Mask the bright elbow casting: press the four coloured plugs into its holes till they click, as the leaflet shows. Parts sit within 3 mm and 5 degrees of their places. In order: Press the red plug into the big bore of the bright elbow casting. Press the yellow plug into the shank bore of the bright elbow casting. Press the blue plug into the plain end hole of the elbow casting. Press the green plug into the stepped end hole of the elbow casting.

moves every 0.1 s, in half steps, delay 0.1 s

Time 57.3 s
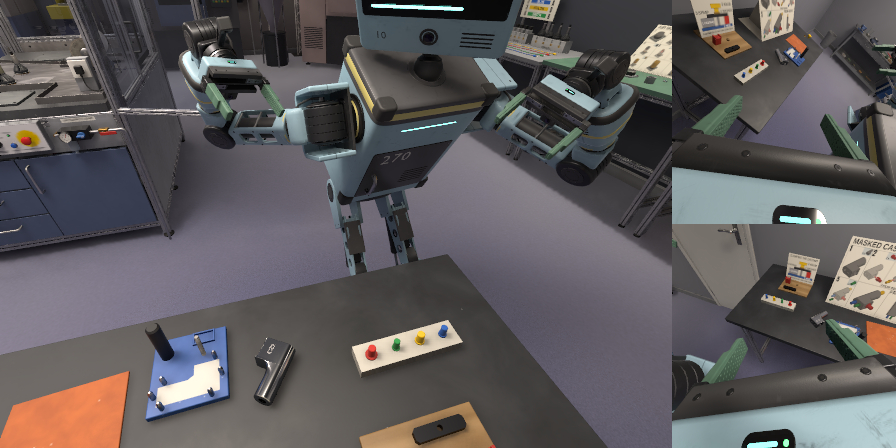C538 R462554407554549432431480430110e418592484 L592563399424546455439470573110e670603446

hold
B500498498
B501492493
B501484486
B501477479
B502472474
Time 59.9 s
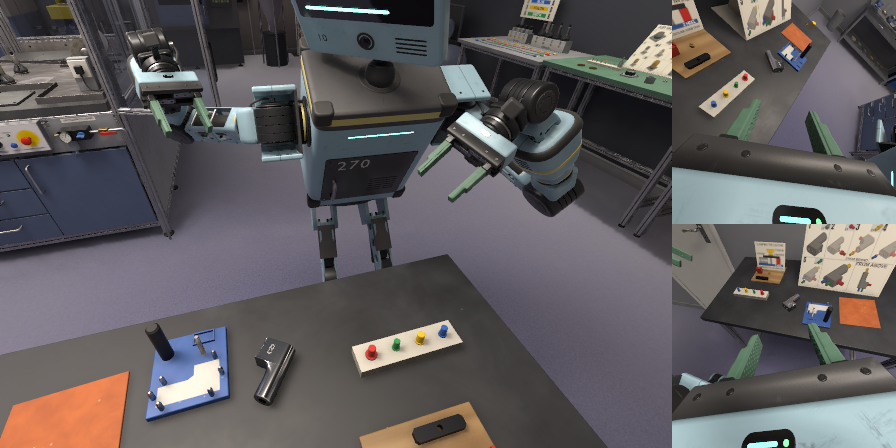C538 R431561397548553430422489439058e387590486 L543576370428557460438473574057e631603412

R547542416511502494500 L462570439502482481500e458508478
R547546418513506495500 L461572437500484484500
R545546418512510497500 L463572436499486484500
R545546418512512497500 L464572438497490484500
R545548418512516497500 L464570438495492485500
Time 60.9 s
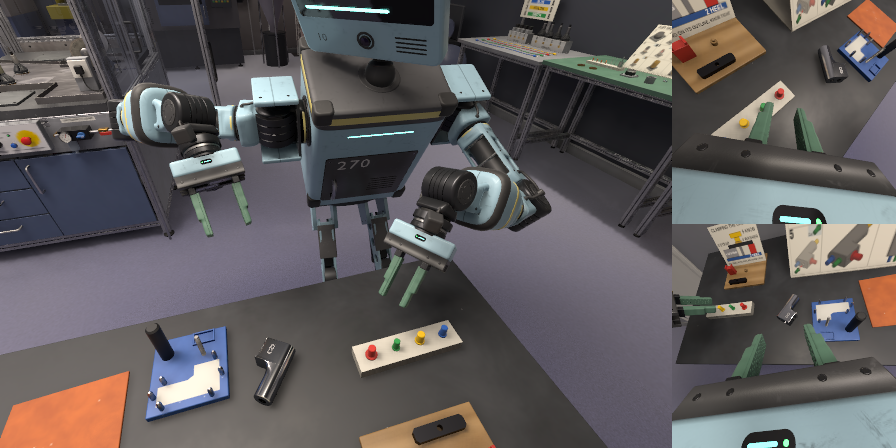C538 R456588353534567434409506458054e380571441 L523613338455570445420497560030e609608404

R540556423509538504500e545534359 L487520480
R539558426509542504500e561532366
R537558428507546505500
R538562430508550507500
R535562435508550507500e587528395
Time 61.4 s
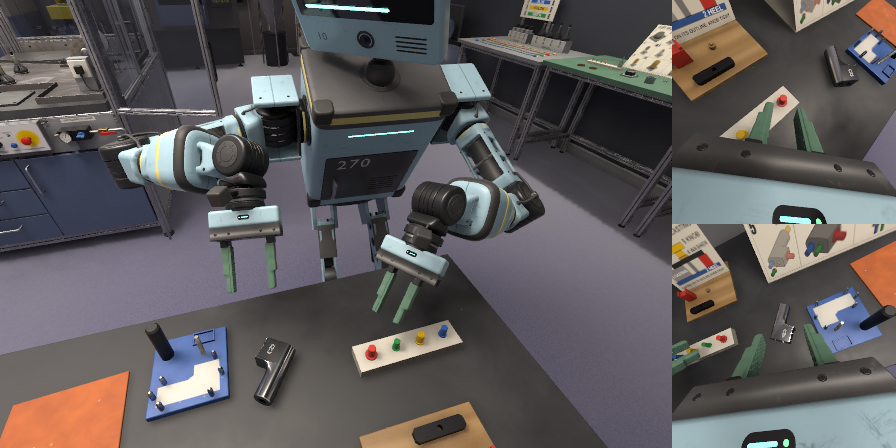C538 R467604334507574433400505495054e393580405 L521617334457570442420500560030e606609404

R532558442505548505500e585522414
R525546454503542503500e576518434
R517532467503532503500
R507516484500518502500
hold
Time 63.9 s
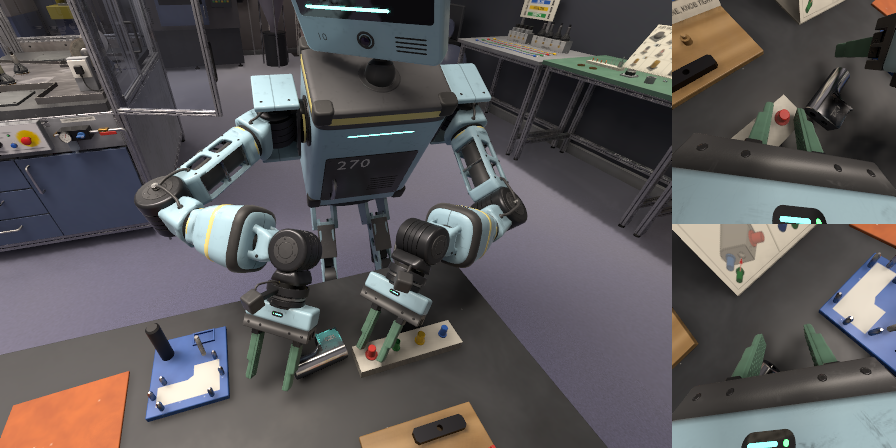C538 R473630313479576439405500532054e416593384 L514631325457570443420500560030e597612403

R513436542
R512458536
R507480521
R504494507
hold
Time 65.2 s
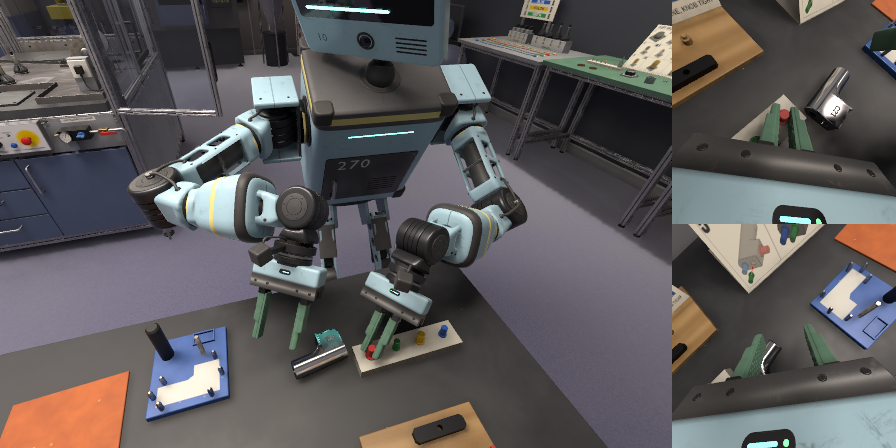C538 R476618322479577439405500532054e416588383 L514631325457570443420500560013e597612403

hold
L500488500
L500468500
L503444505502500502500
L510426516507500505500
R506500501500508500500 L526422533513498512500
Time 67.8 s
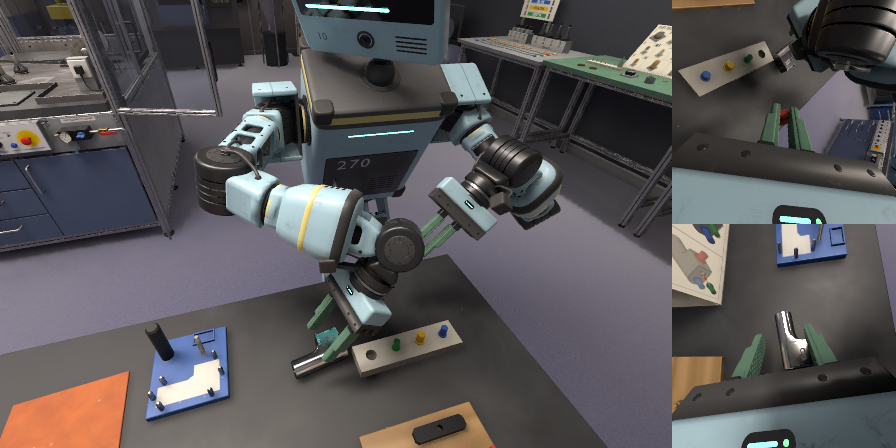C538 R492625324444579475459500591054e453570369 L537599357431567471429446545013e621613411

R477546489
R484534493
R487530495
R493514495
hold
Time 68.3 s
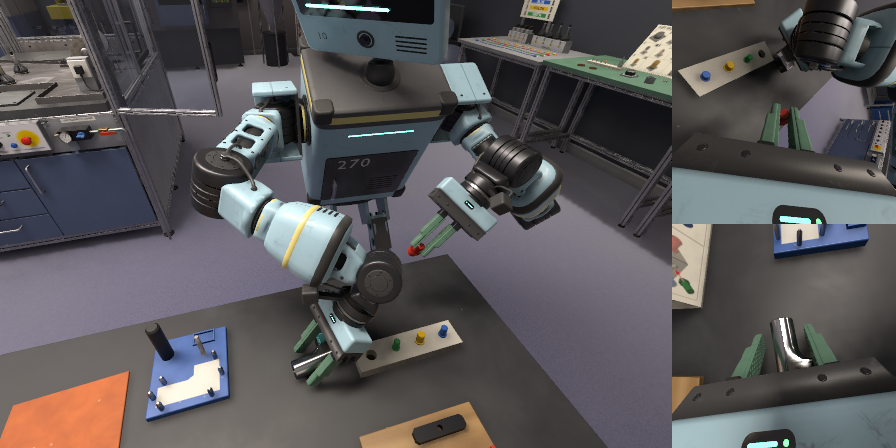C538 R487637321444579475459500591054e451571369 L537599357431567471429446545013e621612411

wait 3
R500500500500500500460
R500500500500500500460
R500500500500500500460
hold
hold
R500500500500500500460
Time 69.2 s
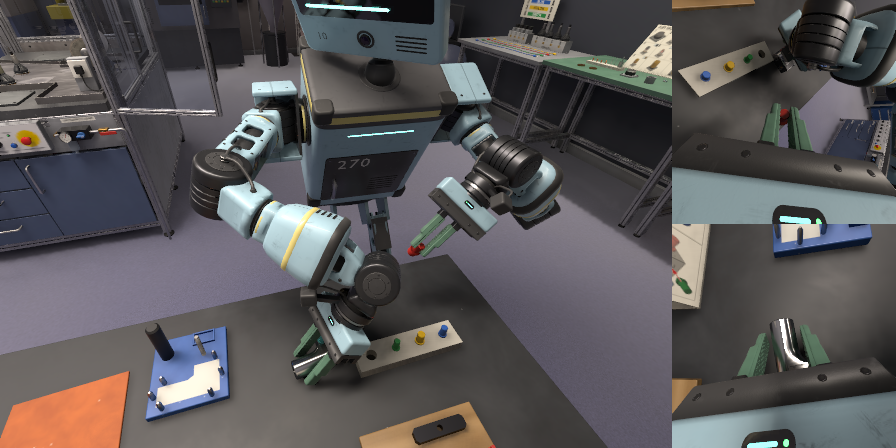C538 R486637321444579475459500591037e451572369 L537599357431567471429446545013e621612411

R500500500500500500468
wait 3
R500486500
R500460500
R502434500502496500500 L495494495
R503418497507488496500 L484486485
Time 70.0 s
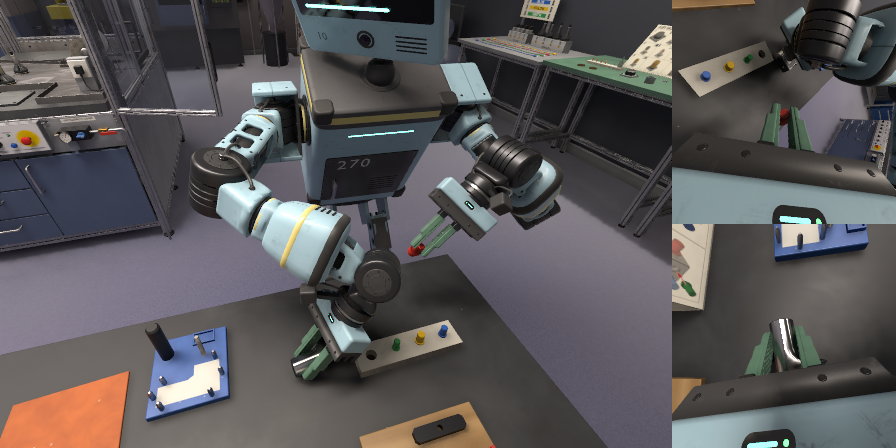C538 R486634321444579475459500591031e451570369 L537599357431567472429446545013e621612411

R505434495515476495500 L469474472
R505470493523464491500 L456464460
R507500492526456488500 L451460453
R506508490526456488500 L450458452
R508508492526454488500 L458462460
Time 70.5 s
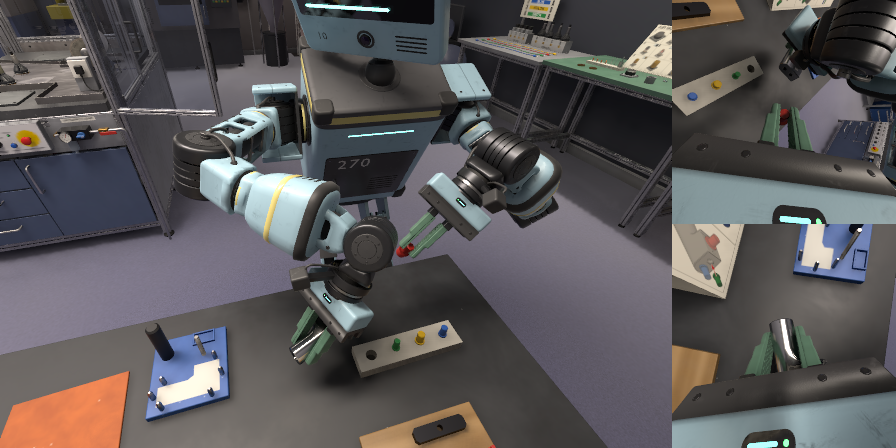C538 R488622320456586474437490577031e445564371 L528592349431567472429446545013e612605404

R509506494526454488500 L469470470
R510504498524452489500 L482484483
R512502497520450487500e480500504 L492492493
R512500499518450488500e479500507 L500498498
R513498503515450486500e475504508
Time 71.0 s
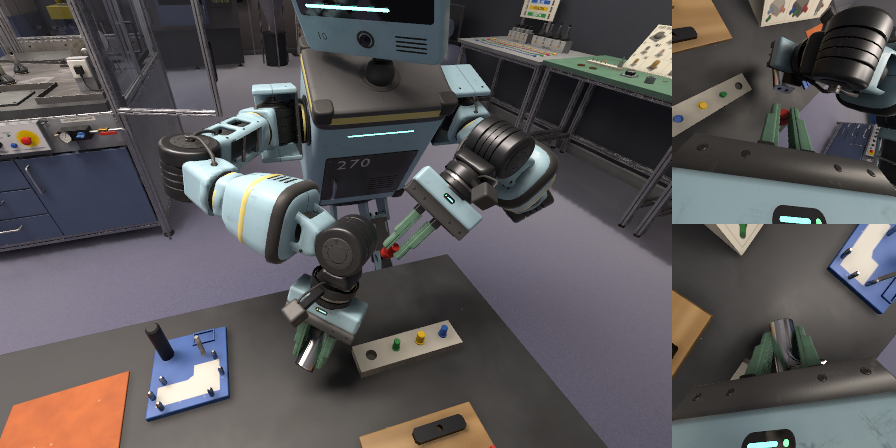C538 R490624318476595479409485539031e439565372 L521586342431567472429446545013e604597399

R515498503513450485500e477504507
R513500505511450485500
R513494505509450486500
R514496509509448484500
R515494511505448485500
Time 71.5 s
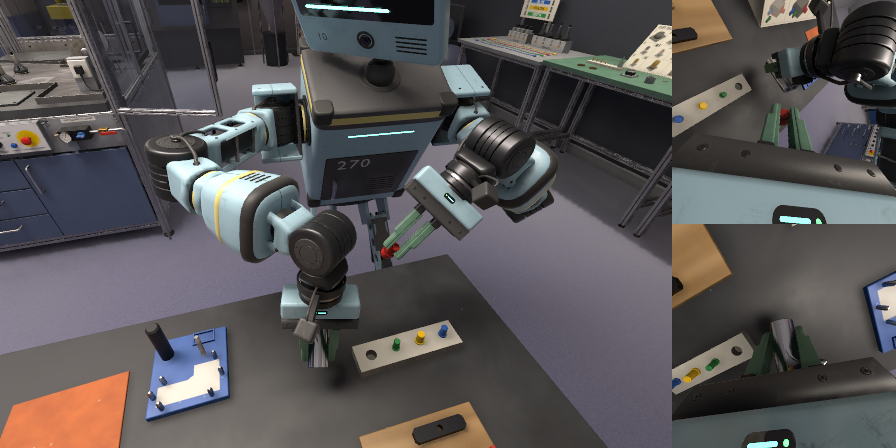C538 R494623319497599483400496492031e433566374 L521586342431567472429446545013e604597399

R515492513500448484500
R518488515498450482500
R516488515496450482500
R516486517494450483500
R514486517492450483500
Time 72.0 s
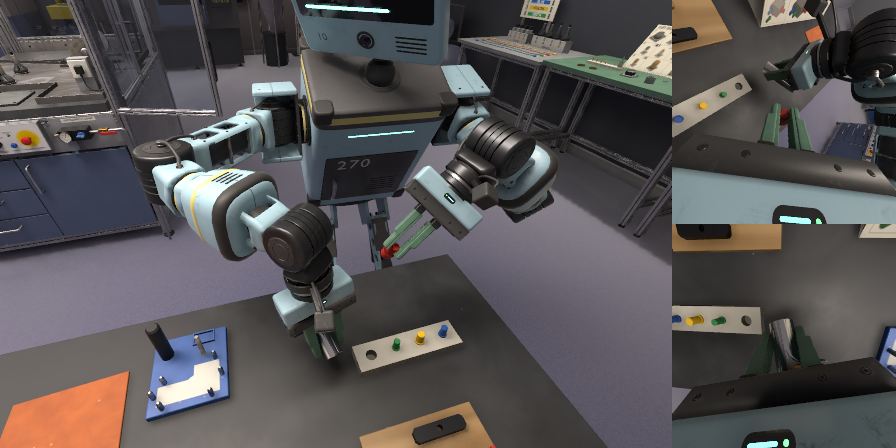C538 R498621322520597487416510447031e426570377 L521586342431567472429446545013e604597399

R515486519488450484500
R515486521484452483500
R515484523482452483500
R513484524480454484500e473510516
R515484523478454482500e471508519
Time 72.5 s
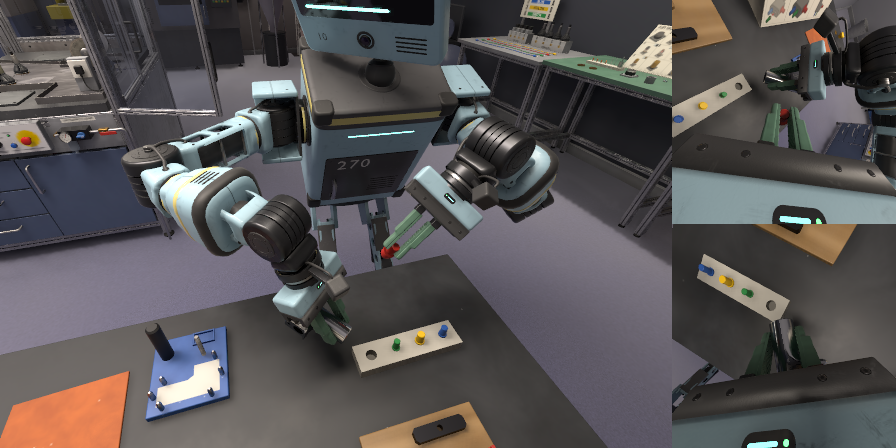C538 R502618328540591489450511414031e419574381 L521586342431567472429446545013e604597399

R513484524476456483500
R514484526474456483500
R516486525472458486500
R516488525468460486500
R516488525466462485500
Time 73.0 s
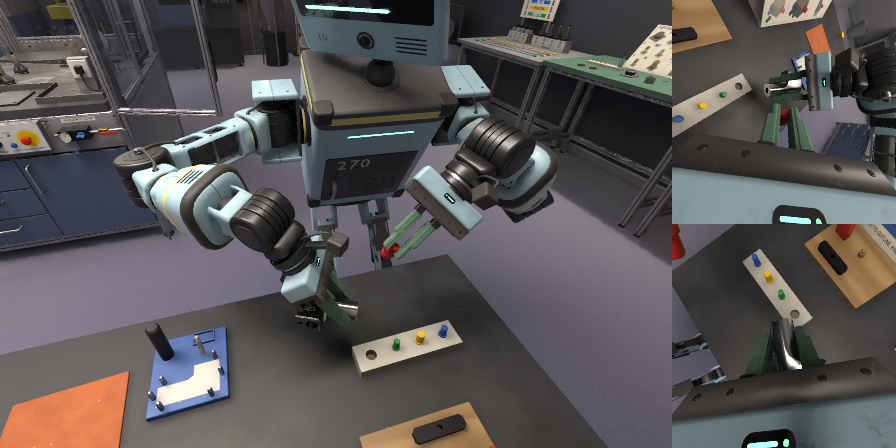C538 R506614334558581488489493401031e411577385 L521586342431567472429446545013e604597399

R516488525464462485500
R516488525462464488500
R516488525461466488500
R515490523459468489500
R517494523457468491500e485508516
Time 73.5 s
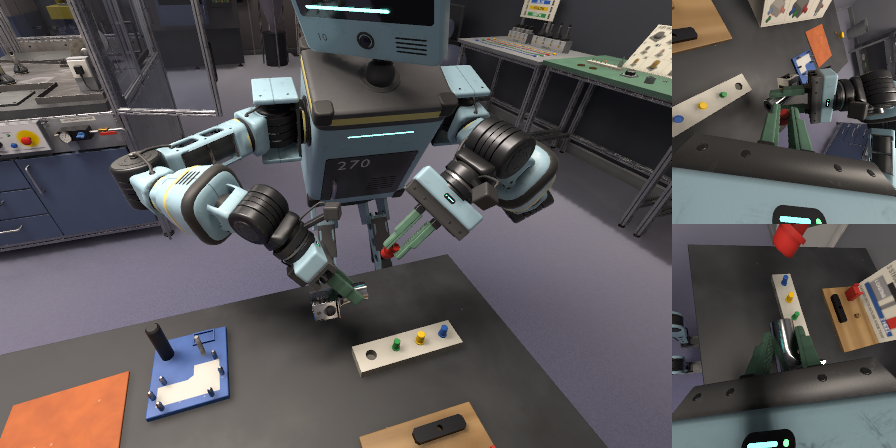C538 R510611341572568484519459411031e406582390 L521586342431567472429446545013e604597399

R519494520455470491500e488504513
R519492520455472491500
R517494521455474491500
R516494519459478493500
R514496515468482495500
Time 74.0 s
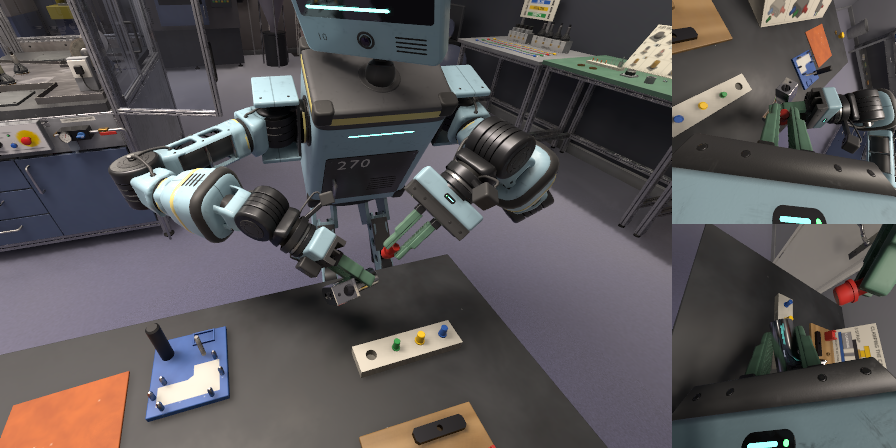C538 R515609346582554480535426443031e402585394 L521586342431567472429446545013e604597399

R508496508481488496500
hold
R500500502498500500500
hold
hold
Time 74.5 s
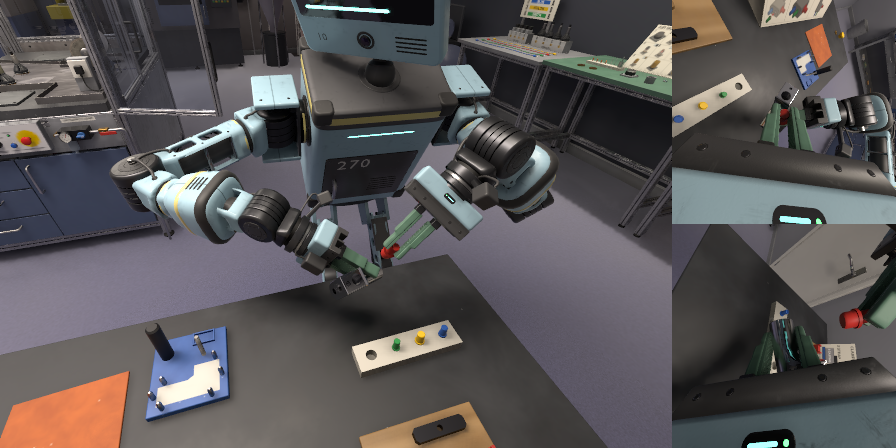C538 R517609349585548479537417459031e401586395 L521586342431567472429446545013e604597399

hold
L487504487
L474508473502500502500
L459512464502498502500
L455516461500498502500
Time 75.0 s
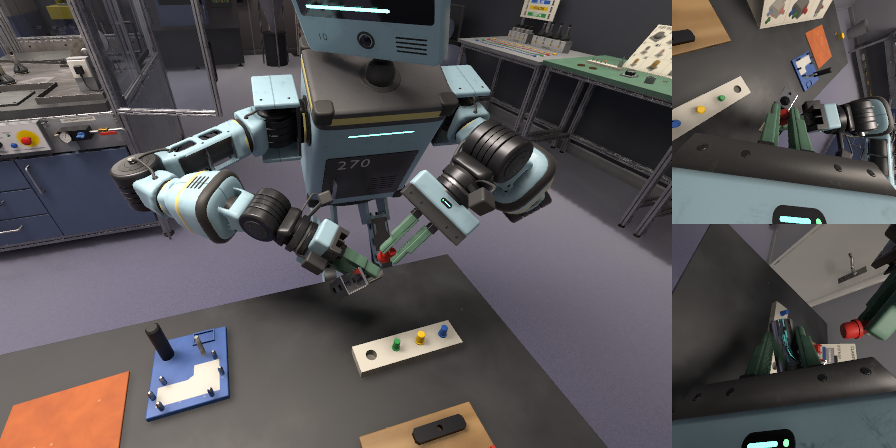C538 R517609349585548479537417459031e401586395 L519587340431567472429445545013e601596398

L462522476
R500498500 L474526493
R500498500 L485522505
L490518510
L494516510
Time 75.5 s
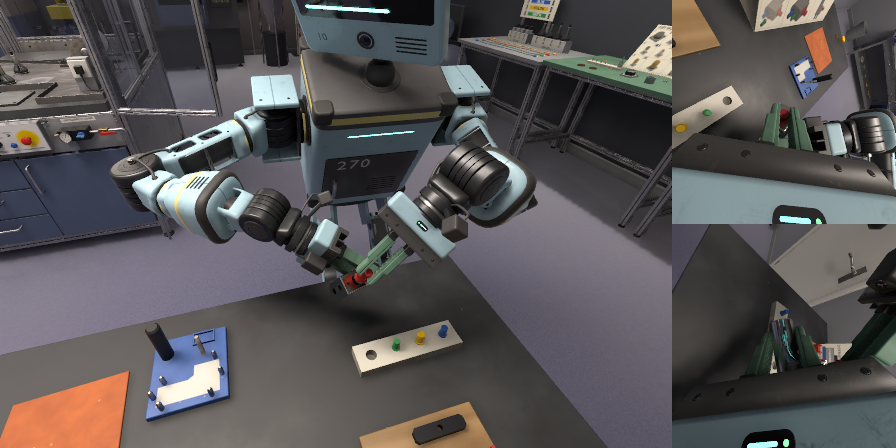C538 R517609349585548479537417459031e401586395 L510592335431566472429445544013e594597397

L493516508
L494516510
L494514510
L495510507
hold
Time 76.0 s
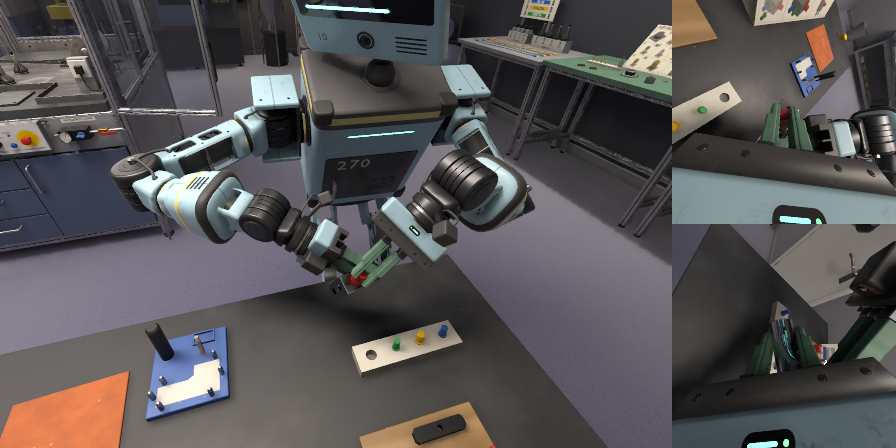C538 R517609349585549479537417459031e401586395 L508596337431566471429445544013e595600398

hold
L498500500
L502494498
L503492497
L503494497
hold
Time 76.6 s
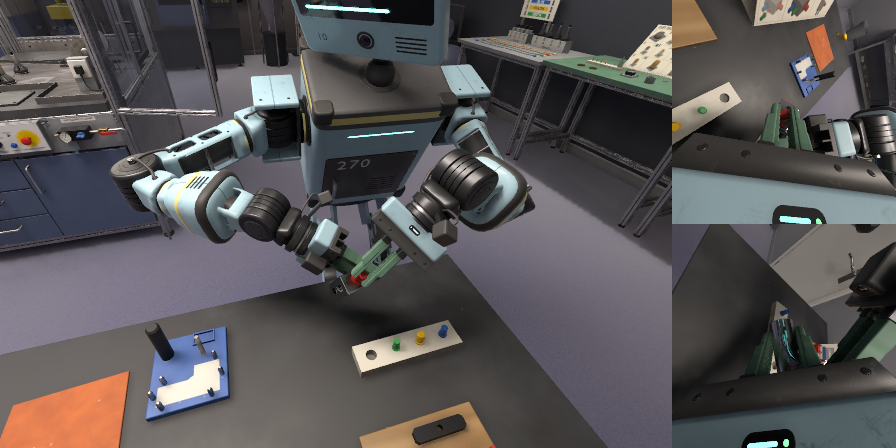C538 R517609349585548479537417459031e401586395 L508595336431566472429445544013e594599398

hold
L502496500502500500518
hold
hold
hold
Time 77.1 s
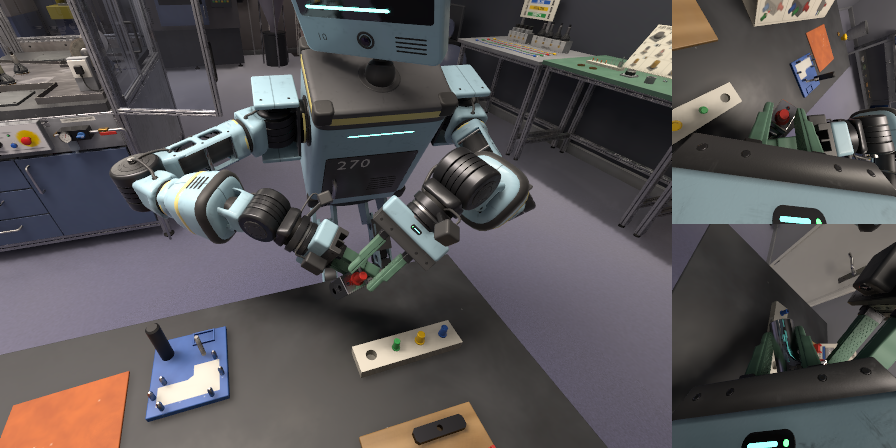C538 R517609349585548479537417459031e401586395 L509595336431567472429444543031e594599398

L502498502
L519486502498500498500
L539478502495500495500
L561504505484500485500
R500498500500500500500 L576542510476500475500e562528519
R500496500509506496500 L581566513473502469500
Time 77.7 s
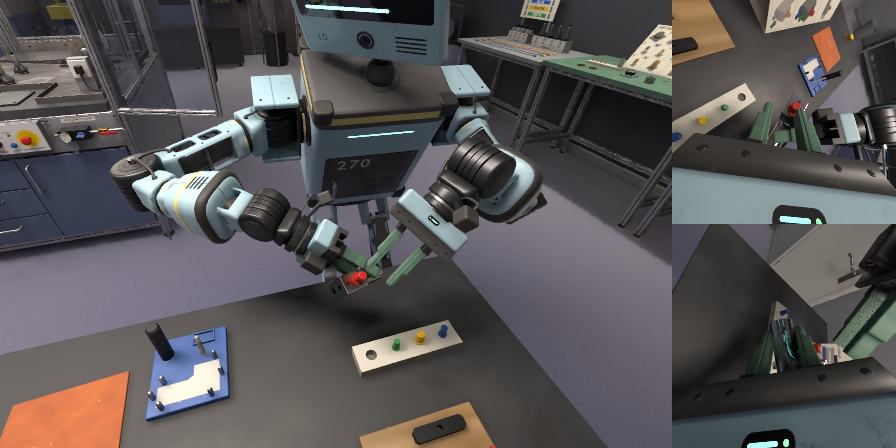C538 R517609349585548479537417459031e401586395 L519595337436569467425454547031e600598399

R502492500521514491500 L581572513470502468500
R502488500531520485500 L578572511468502468500
R502486500537524482500 L572570513471502470500
R500486498541526481500 L560558511478500474500
R501486496541528483500 L545542509484500481500
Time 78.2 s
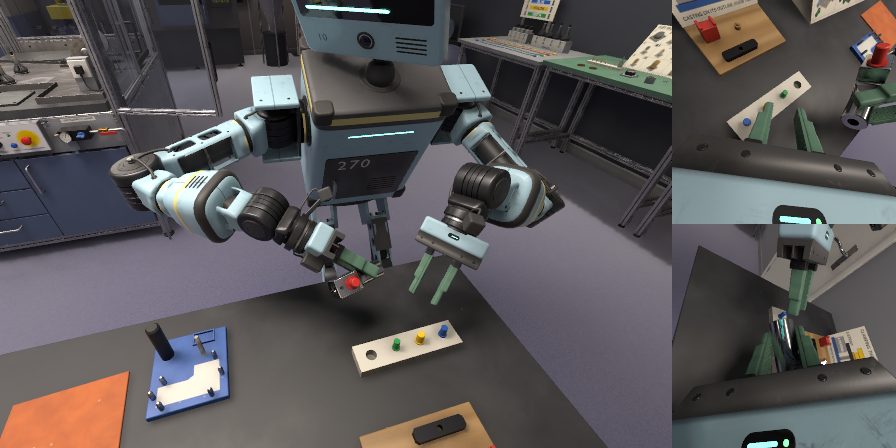C538 R517606348587544477519428434031e401586396 L539613340457573447418491556031e619608408

R499488494541528483500 L523520503492500490500
R499488494541528481500 L508508500497500497500
R496488493541528481500e495494505
R496488491541526481500e497490503
R495490489541528481500
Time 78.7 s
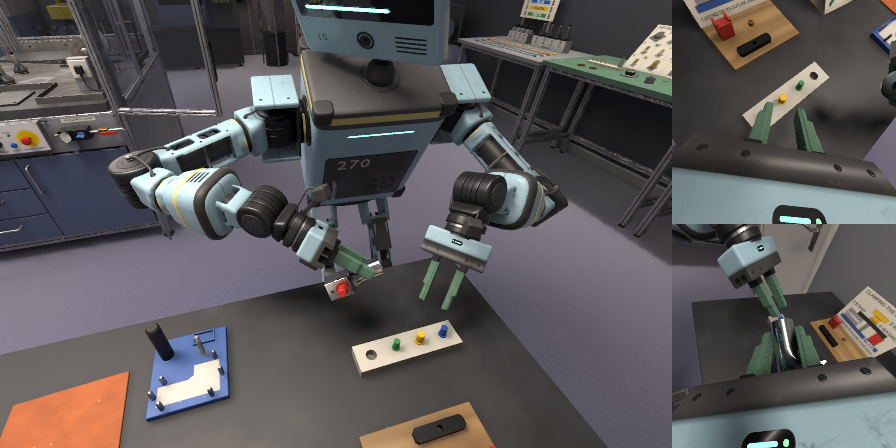C538 R517603347587539471489458410031e400586397 L544617341461572443417500556031e624610411

R493492487543528482500
R493490487541526483500
R494494489539526483500
R494496491531522485500
R494496493524516489500
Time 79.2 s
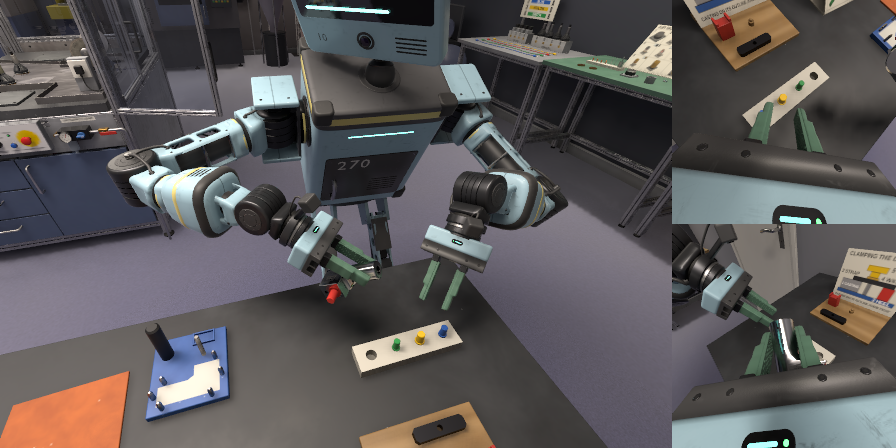C538 R515601343586537464462498407031e399585398 L544617341461573443417500556031e624610411

R497498497513508495500
hold
R500498500500500500500
hold
L498502498
L491520488
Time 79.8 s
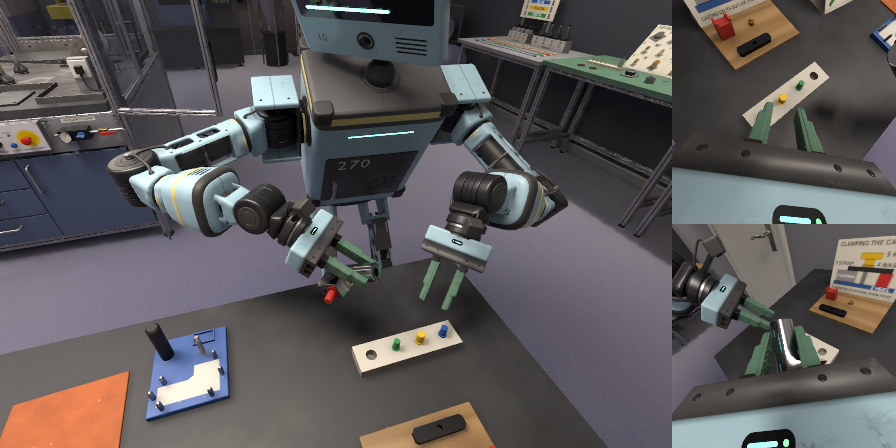C538 R515601343585536463458507410031e399585398 L544617341461573443417500556031e624610411

L484540475
L478552466
L476550464
L479542472
L487528480
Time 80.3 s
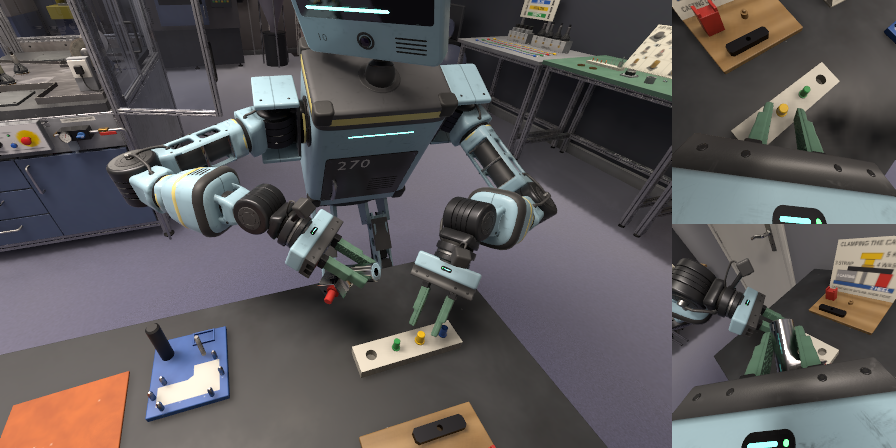C538 R514601343585536463457507410031e399585398 L539628333461573443417500556031e618613410

L494512489
L499504496
L500500500
hold
L500500500500500500470
hold
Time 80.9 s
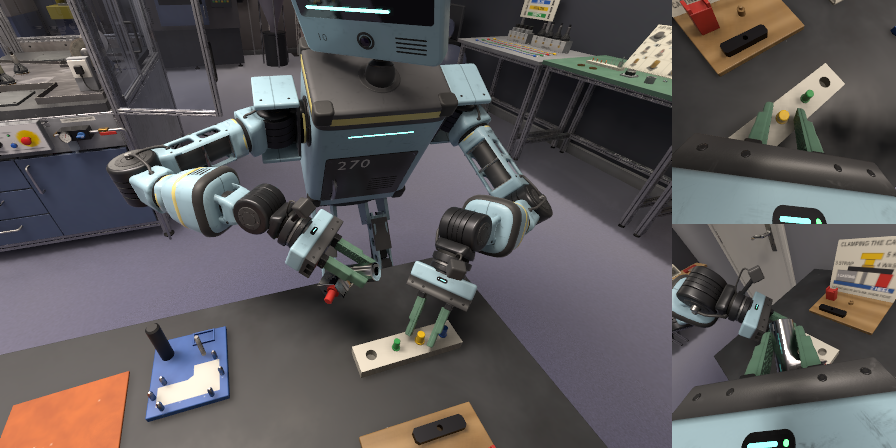C538 R515601343585536463458507410031e399585398 L537631331461573443417500556031e616615410

hold
hold
L500496500
L500478500
L500452502
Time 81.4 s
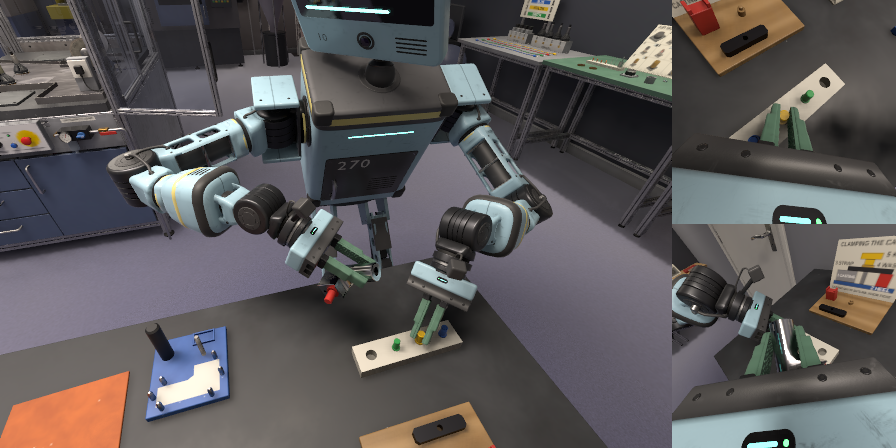C538 R515601343585536463458507410031e399585398 L537630331461573443417500556012e616615410

L499426504503496505500
L498412511510492510500
L496422519520486518500
L496444528528480527500
L494458530532478532500
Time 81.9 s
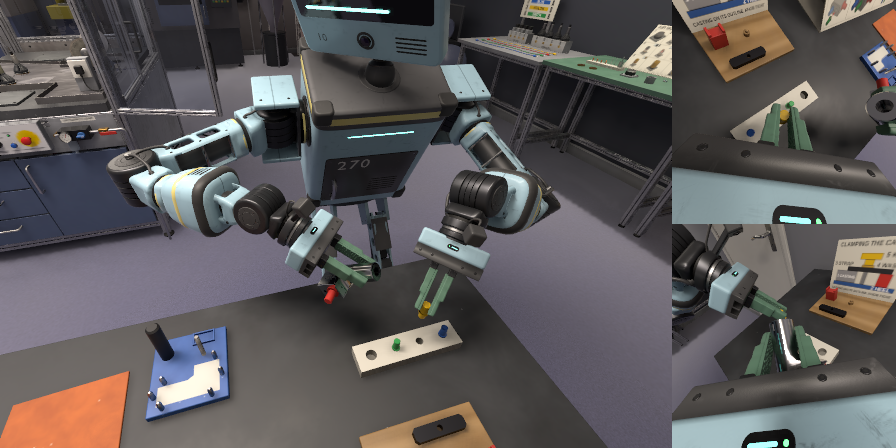C538 R514601343585536463458507410031e399585398 L537611334458574448414486549012e615607406

L492458530532478534500
L490458529532478532500
L489458525532478532500
L486458520532478532500
L483458518532476532500
